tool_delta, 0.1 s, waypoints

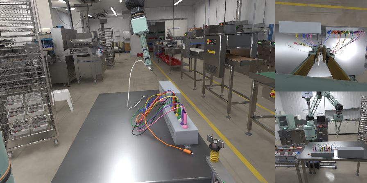R 51 145 1141, 16 98 -7, -9 -6 -99, 12. Base. Camera 473, -2 27 96, 100 6 0

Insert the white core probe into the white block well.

R535546501500487497488
